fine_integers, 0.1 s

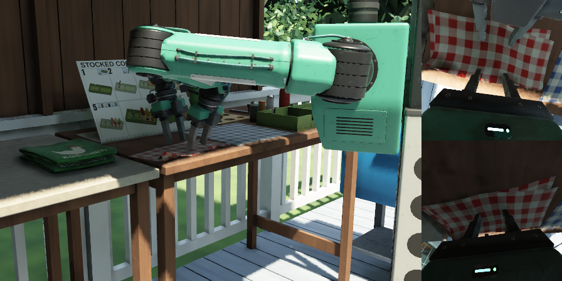R 598 -54 834, -25 8 -97, -31 -95 1, 51. L 515 -28 833, 32 -10 -94, -31 -95 0, 50. Base. Camera -21 1263 1142, 35 -91 -21, -93 -36 0
59806,-5361,83438,-30422,4772,4053,5072,51472,-2836,83318,30072,-4744,5242,4981,0,0,0

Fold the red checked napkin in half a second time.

59308,-5152,81890,-30460,4561,4075,5072,51111,-2726,81909,30153,-4553,5292,4981,-9,-16,0
